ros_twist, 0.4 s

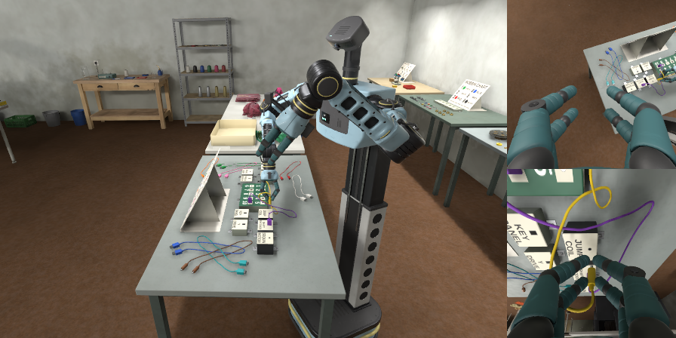R 341 -135 138, 14 35 -93, -91 41 1, 3, tips 19 -10 131, 19 9 131, -19 12 132, -19 -12 132. L 576 362 593, 39 -40 -83, -71 -70 0, 40, tips 19 28 131, 19 -28 131, -19 -28 131, -19 28 131. Base. Camera 886 1018 888, -34 -84 -43, -92 38 -2

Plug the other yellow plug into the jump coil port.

right_twist: {linear: {x: 0.001, y: 0.000, z: 0.001}, angular: {x: 0.00, y: 0.00, z: 0.00}}
right_gripper: {position: 0.002}
right_thumb: {thumb_x: 0.000, thumb_y: 0.000, thumb_z: 0.000}
right_index: {index_x: 0.000, index_y: 0.000, index_z: 0.000}
right_middle: {middle_x: 0.000, middle_y: -0.003, middle_z: -0.003}
right_ring: {ring_x: 0.000, ring_y: 0.006, ring_z: -0.003}
left_twist: {linear: {x: -0.001, y: 0.000, z: 0.001}, angular: {x: 0.00, y: 0.00, z: 0.00}}
left_gripper: {position: 0.040}
left_thumb: {thumb_x: 0.000, thumb_y: 0.000, thumb_z: 0.000}
left_index: {index_x: 0.000, index_y: 0.000, index_z: 0.000}
left_middle: {middle_x: 0.000, middle_y: 0.000, middle_z: 0.000}
left_ring: {ring_x: 0.000, ring_y: 0.000, ring_z: 0.000}
cmd_vel: {linear: {x: 0.000, y: 0.000}, angular: {z: 0.000}}
